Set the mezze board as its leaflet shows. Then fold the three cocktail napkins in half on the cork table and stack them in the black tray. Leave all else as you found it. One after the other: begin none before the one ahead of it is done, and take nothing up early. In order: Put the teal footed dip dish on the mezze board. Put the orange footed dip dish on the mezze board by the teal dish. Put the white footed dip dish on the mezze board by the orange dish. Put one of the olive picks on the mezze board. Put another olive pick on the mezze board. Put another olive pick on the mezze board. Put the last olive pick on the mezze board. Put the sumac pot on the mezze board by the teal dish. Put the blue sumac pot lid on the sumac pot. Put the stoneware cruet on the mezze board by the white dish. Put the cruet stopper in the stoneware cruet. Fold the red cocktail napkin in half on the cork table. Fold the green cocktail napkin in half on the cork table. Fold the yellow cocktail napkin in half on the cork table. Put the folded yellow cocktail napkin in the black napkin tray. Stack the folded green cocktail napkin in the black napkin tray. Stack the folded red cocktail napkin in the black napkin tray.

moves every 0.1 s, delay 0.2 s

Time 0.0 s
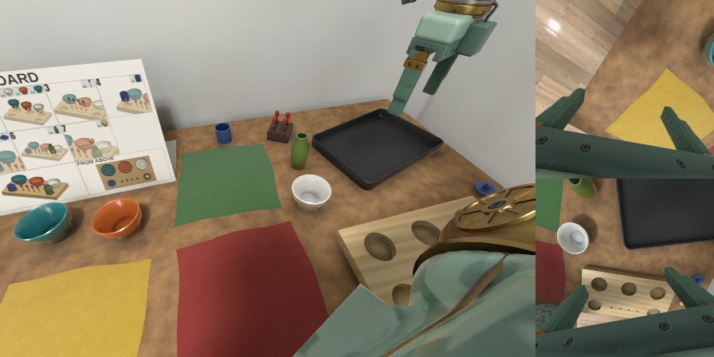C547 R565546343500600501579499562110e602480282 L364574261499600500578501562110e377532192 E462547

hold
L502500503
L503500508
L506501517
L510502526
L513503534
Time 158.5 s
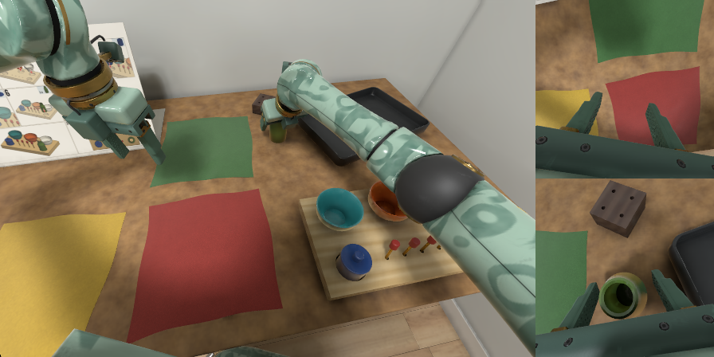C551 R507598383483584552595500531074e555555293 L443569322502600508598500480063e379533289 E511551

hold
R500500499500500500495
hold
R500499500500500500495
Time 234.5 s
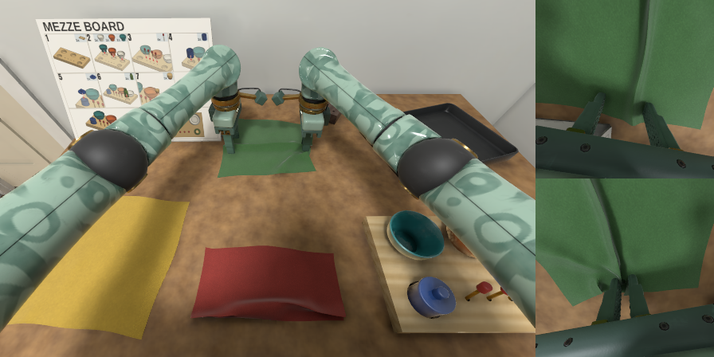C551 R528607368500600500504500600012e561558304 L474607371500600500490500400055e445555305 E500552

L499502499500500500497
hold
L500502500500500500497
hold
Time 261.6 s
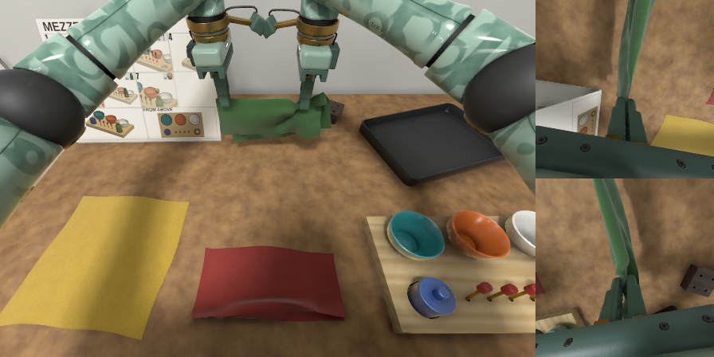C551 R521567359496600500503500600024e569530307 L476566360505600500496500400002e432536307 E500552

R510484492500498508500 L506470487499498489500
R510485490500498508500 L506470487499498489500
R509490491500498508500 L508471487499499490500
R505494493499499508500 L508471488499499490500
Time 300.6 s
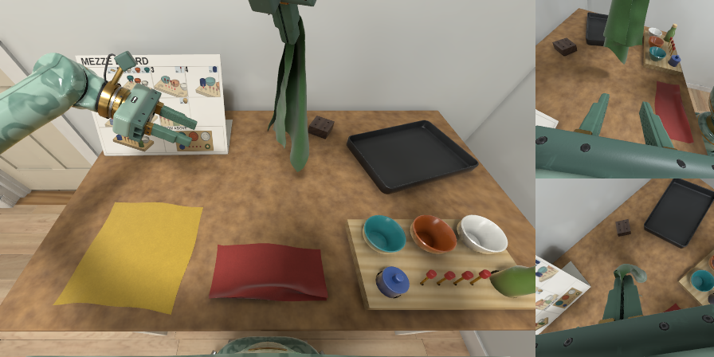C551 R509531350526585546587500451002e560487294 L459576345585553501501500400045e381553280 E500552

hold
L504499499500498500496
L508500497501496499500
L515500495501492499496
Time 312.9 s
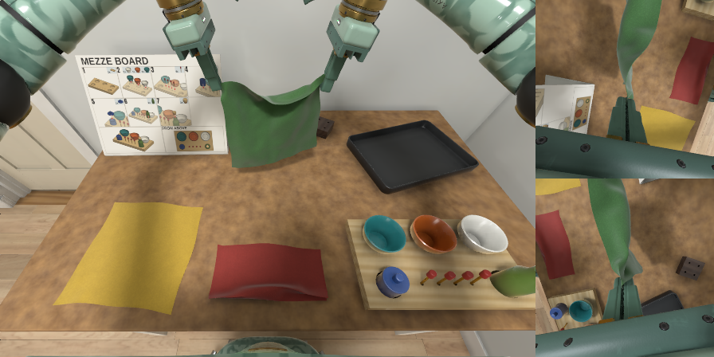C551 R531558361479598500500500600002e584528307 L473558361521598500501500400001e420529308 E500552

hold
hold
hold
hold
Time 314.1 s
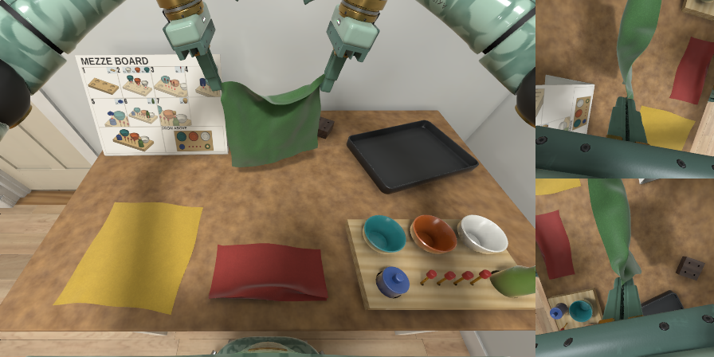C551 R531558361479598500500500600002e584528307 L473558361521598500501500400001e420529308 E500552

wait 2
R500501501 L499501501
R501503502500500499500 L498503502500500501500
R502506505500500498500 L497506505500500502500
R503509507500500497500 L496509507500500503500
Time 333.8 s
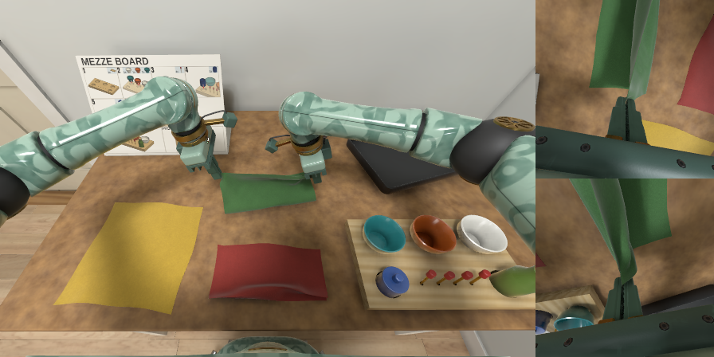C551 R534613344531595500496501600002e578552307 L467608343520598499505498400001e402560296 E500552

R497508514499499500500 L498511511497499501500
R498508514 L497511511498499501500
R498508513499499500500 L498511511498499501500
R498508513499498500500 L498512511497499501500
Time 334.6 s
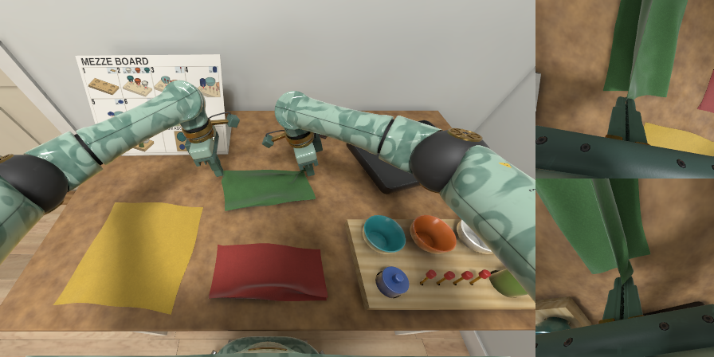C551 R532621356531595497493505600002e566557307 L465618352518598490507489401001e412563300 E500552

R497510511499499500500 L499514508497499501500
R498510510498499500500 L498513507497500501500
R499510510499498499500 L498512506498500501500
R498509509499499499500 L499510505498499501500
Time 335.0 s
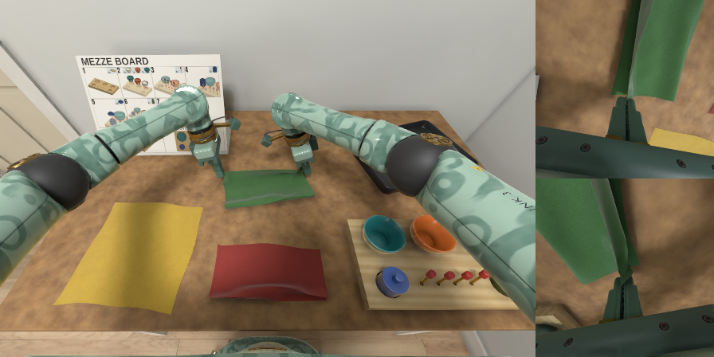C551 R531625361531595495492508599002e556559307 L465624356517598485509484402001e419564302 E500552

R498507506499499500500 L500508504498499500500
R499504504 L499506503
R500502503e474496493 L500504502499500501500
Re481496495
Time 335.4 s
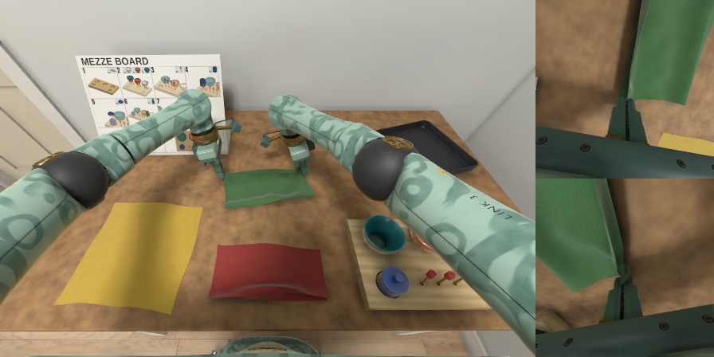C551 R530630364531595493490511599002e543559305 L464629359516597482510480402001e426565304 E500552

R500499500
hold
hold
hold
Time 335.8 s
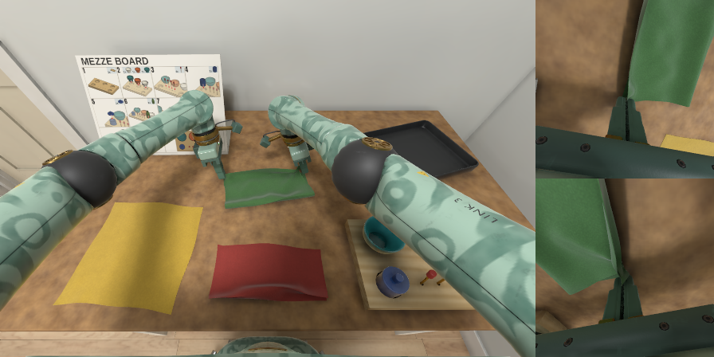C551 R530630365531595493490511599002e535557303 L464630359515597481510479403001e428564304 E500552

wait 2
R500500498e516504504
R501500496
R503500492
R504500488
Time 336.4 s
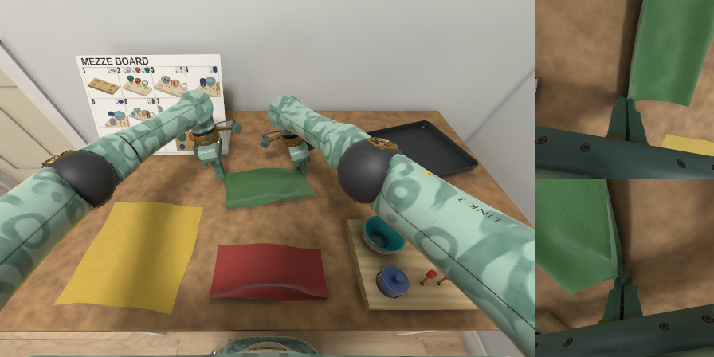C551 R530630365532595493490510599002e538558303 L464630359515597481510479403001e429565304 E500552

R504499486
R504499486
R504499490
R503500494
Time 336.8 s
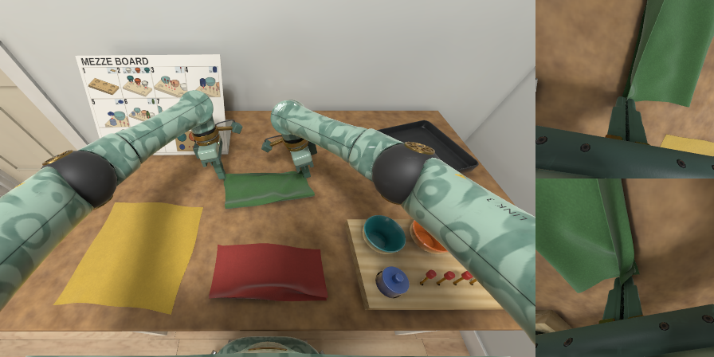C551 R531630360531595494490510599002e553562305 L464630359515597481510479403001e428565304 E500552

R501500497
hold
R501499499
hold
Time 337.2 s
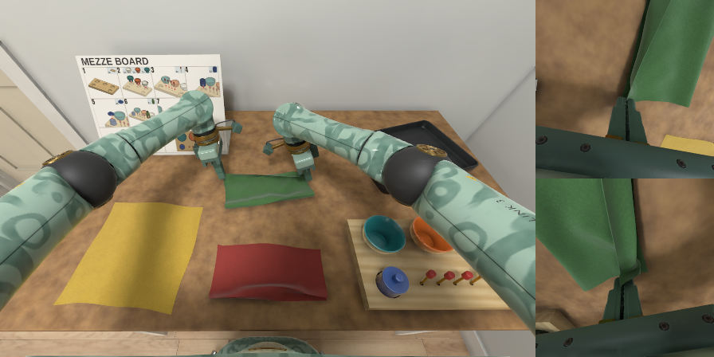C551 R532630358531595493490510599002e558563305 L464630359516597481510479403001e428565304 E500552

hold
R500498499 L499498498501500500500
R500497498 L499496497
R500494496 L500493496502500499500
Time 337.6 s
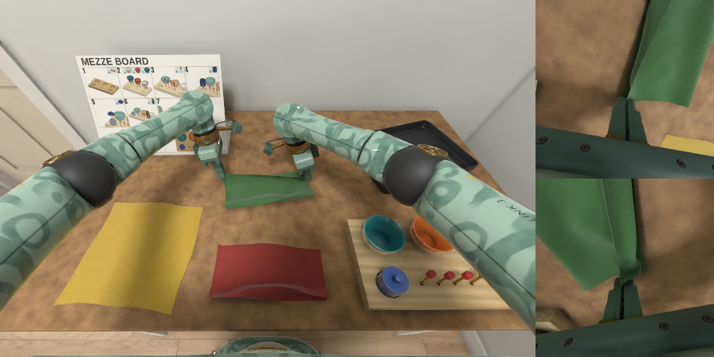C551 R532630358531595493490510599002e558563305 L464630359516597481510479403001e428565304 E500552

R501492494501500500500 L501490495
R501490492 L501488493503501499500
R501488490501501500500 L501485491504501500500
R500486489501501500500 L501484489504501499500
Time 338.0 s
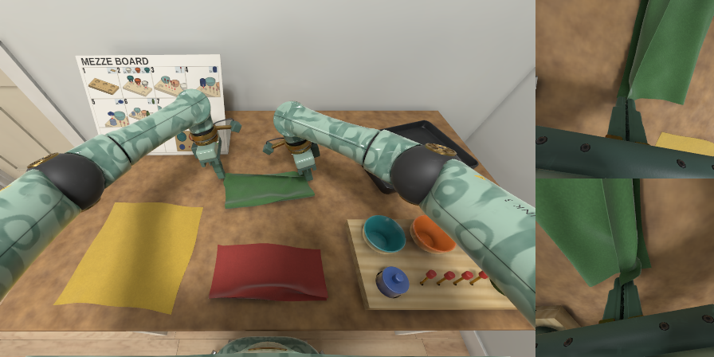C551 R532628356531595494490509599002e561563306 L464627358516597484510482402001e424565303 E500552

R500486488501501500500 L502483489504501499500
R501486487501501500500 L503483488503501499500
R501487487501501500500 L503483488503501499500
R501487486501501500500 L502484487503501499500
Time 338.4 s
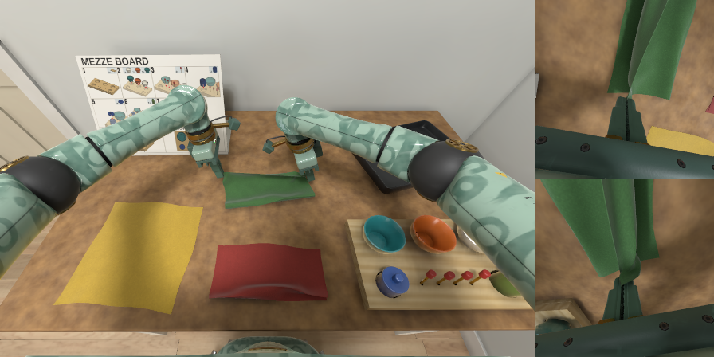C551 R532622352531595496491507599002e568561306 L465621354517598490508488401001e415564301 E500552

R501488485501501500500 L502485486503501499500
R501490484501501500500 L502486485503501499500
R501491484501501500500 L503487484502501499500
R502492484501501500500 L503488483502501499500
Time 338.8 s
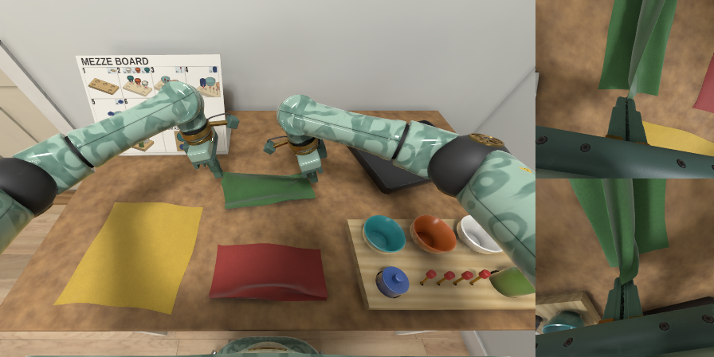C551 R533617346531595498492505600002e574558306 L466615348518598494507493400001e408562299 E500552

R502493483501501500500 L503488483502501499500
R502493482501501500500 L503488483
R502493482501501500500 L502488484501501499500
R502494483501501500500 L502489484502501499500
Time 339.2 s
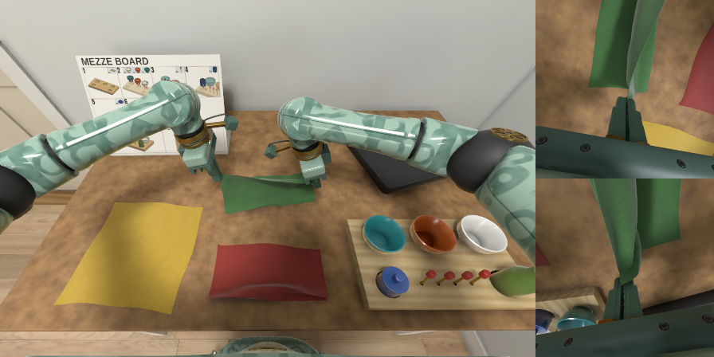C551 R533614339531595500494503600002e579556306 L467610341519598498506497400001e403561296 E500552

R501495485501501500500 L502490485
R501495487 L502491487501501500500
R501496490500501500500 L502493490501501500500
R501497493 L501495493
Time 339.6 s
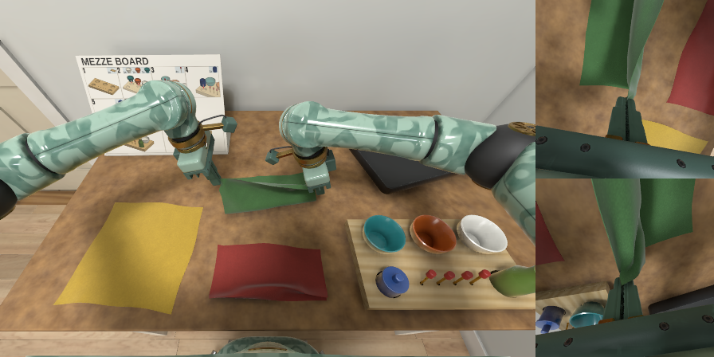C551 R534611333531595501495501600002e583553305 L468605335520598500505499400001e399559294 E500552

R501498495 L501497496501500499500
R500499497 L500498498
L500499499500500500500
hold
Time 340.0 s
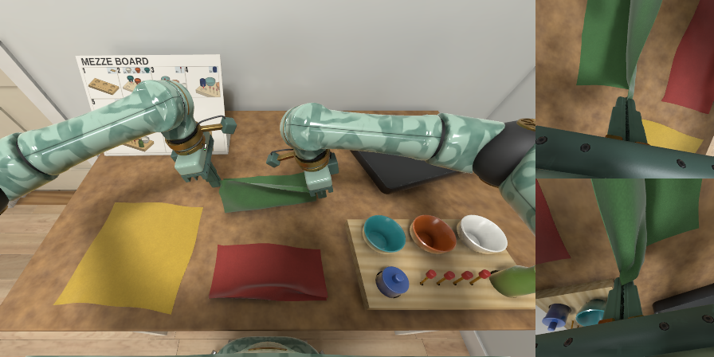C551 R534611330531595501496501600002e585551305 L469604333521598501504500400001e397558294 E500552

R500500500501500500500
hold
hold
hold
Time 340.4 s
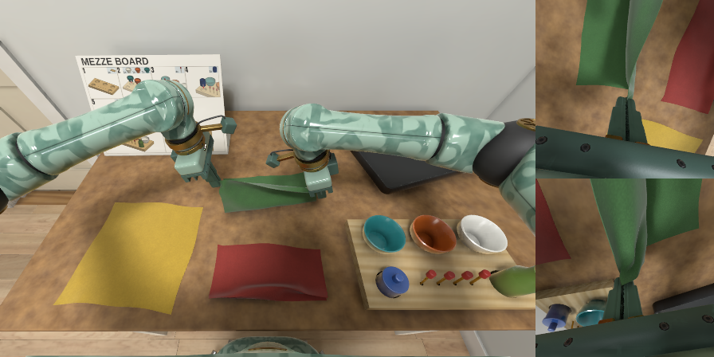C551 R534611330531595501496500600002e585551305 L469603333521598501504500400001e397558294 E500552

R500500501 L500500501
R500500502 L499501502
R500501504 L499502505
R500503507 L499503508
R500504510 L499505511
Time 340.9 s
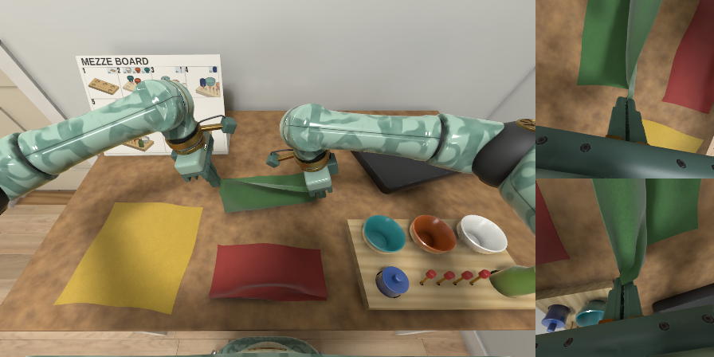C551 R534611330531595501496500600002e585552305 L468604333521598501504500400001e397558294 E500552

R499505512 L499506513
R499505513 L498507515
R499506513 L498508515
R499506514 L498509514500500500500
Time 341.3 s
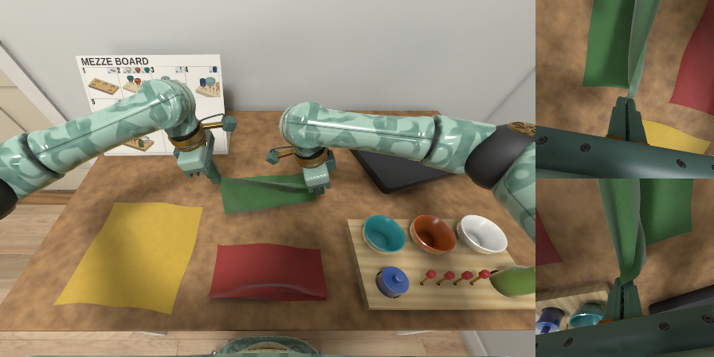C551 R534613334531595501496500600002e583553305 L468606338521598501504500400001e399559295 E500552

R499507513 L497510513498499501500
R499507513499499500500 L497511513497499501500
R499508513 L498512513497499501500
R499508513499498500500 L498512512497499501500
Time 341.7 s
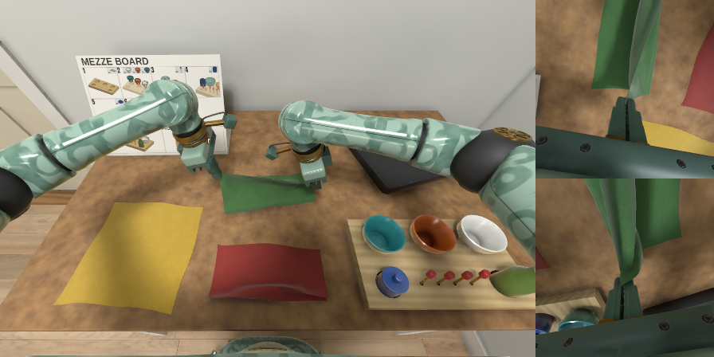C551 R534615340531595501496500600002e580556306 L467610344520598499504498400001e403561296 E500552

R499508512499498500500 L497512511497499501500
R499508512498499500500 L498512511497499501500
R499509511498499500500 L498512511497498501500
R499509511498498500500 L498513510497499502500
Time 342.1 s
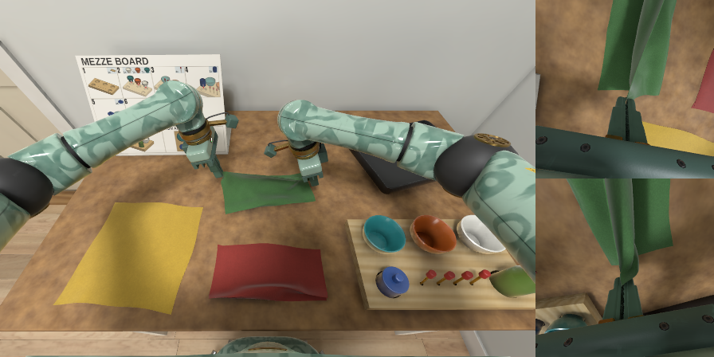C551 R533619346531595499494503600002e575558306 L466615349519598494506493400001e408562298 E500552

R499510511498498500500 L497514510497499502500
R499510510498499499500 L497514509497499501500
R499511509498499499500 L498514508496499501500
R499510509497499499500 L498514508496499501500
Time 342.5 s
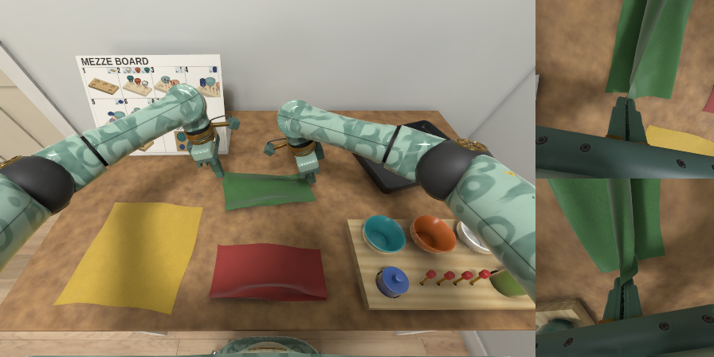C551 R532623351531595496492507599002e569561306 L465621354517598489508488401001e414564301 E500552

R499510508497499500500 L498513507497499501500
R499508507498499500500 L498511506498499501500
R500506505499499500500 L499508504498500501500
R500504503499499500500 L500505503498500501500
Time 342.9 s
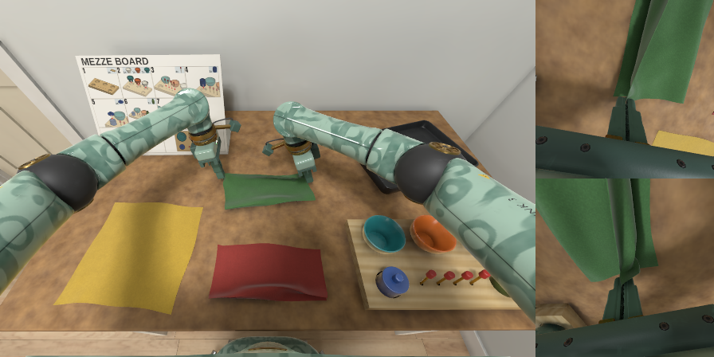C551 R532628354531595491491512599002e562563306 L464627357517597484509482402001e422565302 E500552

R500503502 L500503502
hold
hold
hold
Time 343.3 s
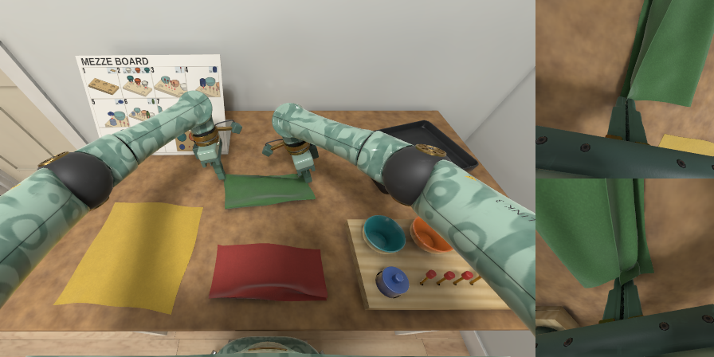C551 R532630356531594490490514599002e557563305 L464630359516597481510479403001e427565304 E500552

L500500499
R501500500500500500529 L499500500500500500529
R502499501 L499498501
R502497502500500501500 L499496502501500500500
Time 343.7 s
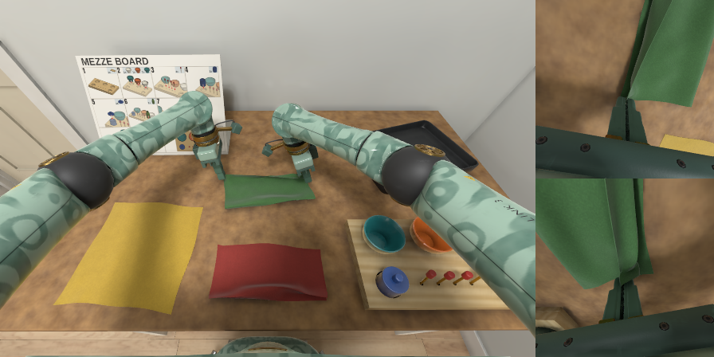C551 R532630356531594490490514599002e557563305 L464630359516597481510480403001e427565304 E500552

R503495503501501502500 L498494503502500500500
R504493505501501504500 L496493504502501501500
R505490506502501505500 L496489504503501501500
R505488505502502506500 L497486502504502501500
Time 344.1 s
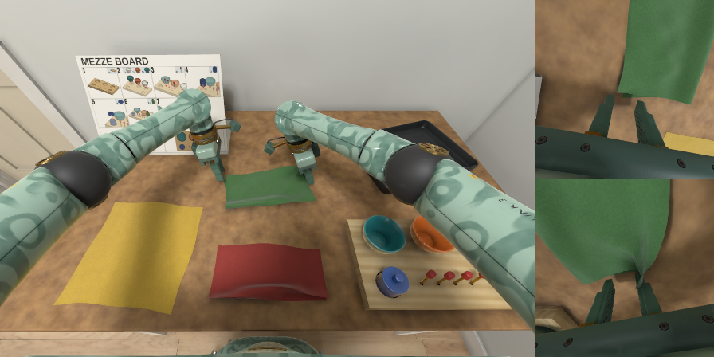C551 R533629357530595491490513599031e558563306 L463629360516597483510481402030e426564304 E500552

R504485502503503507500 L498483498505502502500
R502483499503503509500 L499482496506503503500
R502481497503503509500 L499481495506503503500
R501481497503504509500 L500481495505503502500
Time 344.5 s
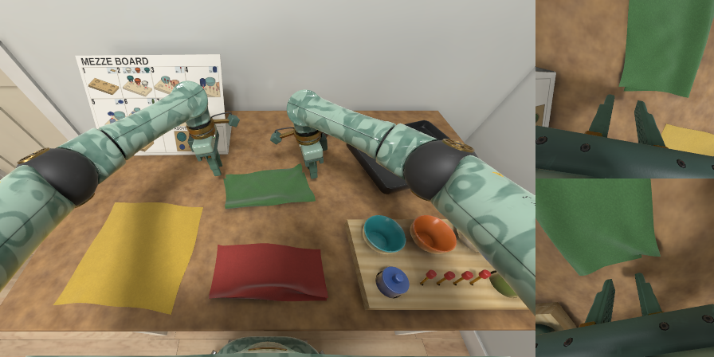C551 R535624359520598494492508599031e566561306 L462623360513599489507488401030e422563303 E500552

R501482497503504508500 L500483495505503502500
R500483497502503508500 L499484495504503502500
R500485497502502507500 L499486496504502502500
R500488498502502506500 L499489497503502501500
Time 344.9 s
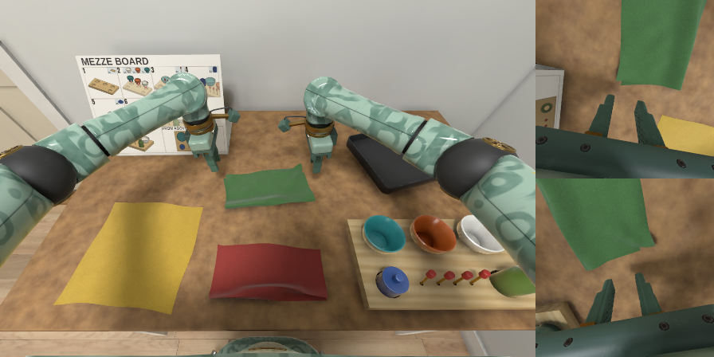C551 R535616358508600498497503600031e577559305 L462615359509600496503496400030e415560302 E500552

R501491499501502504500 L500492498502501501500
R501494499 L500495499501501501500
L500497499
L500499499
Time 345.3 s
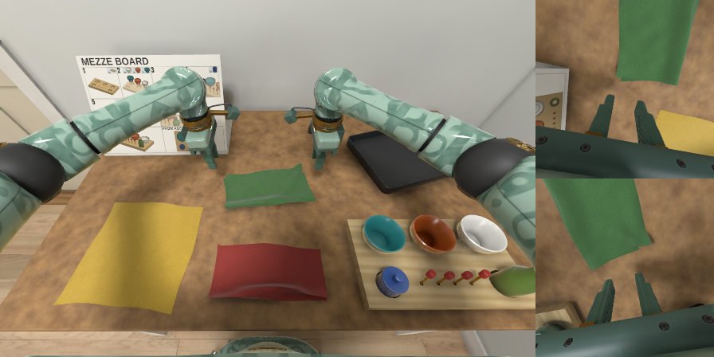C551 R535611358500600500499500600031e583558304 L462611358507600500501500400030e412558302 E500552

hold
hold
B500502500
B498506500
B495513500
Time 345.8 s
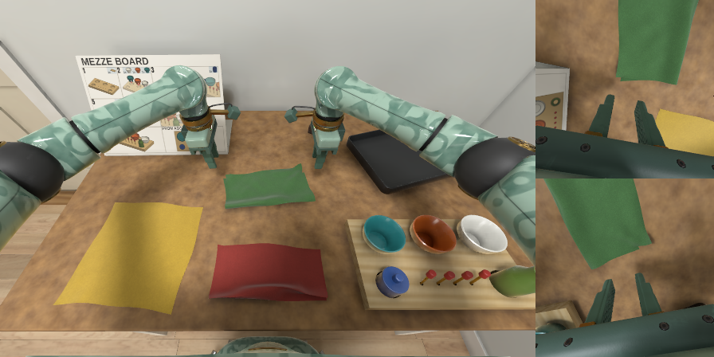C551 R535611358500600500499500600031e583558304 L462611358506600500500500400030e412558302 E500552

B492521500
B490529500
B489535500
B487540500
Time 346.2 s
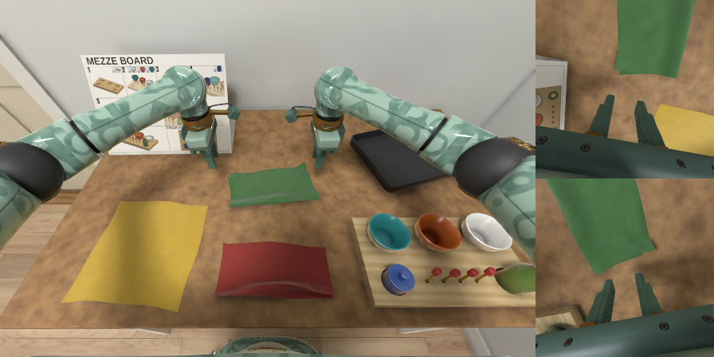C551 R535611358500600499499501600031e581558303 L461611357506600500500500400030e410558301 E500552

B485544501
B483548501
B482552500
B482553500
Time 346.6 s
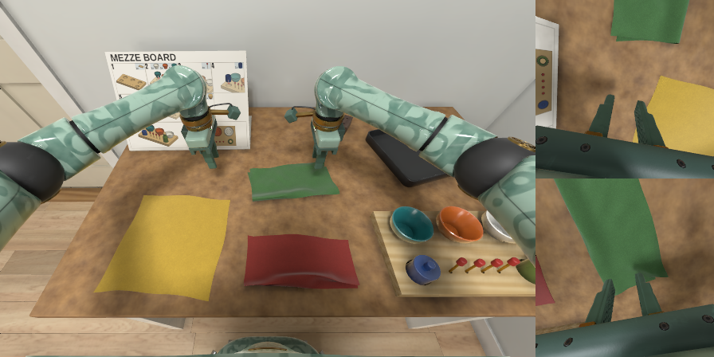C551 R535611358500600499499501600031e583558304 L462611357506600500500500400030e412558302 E500552

B482554501
B482553501
B482552500
B483550500
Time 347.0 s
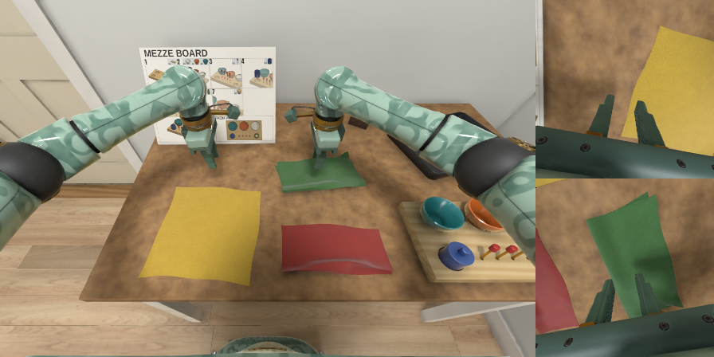C551 R535611358500600499499501600031e583558304 L462611358506600500500500400030e412558302 E500552

B484546500
B486541500
B487537500
B489531500
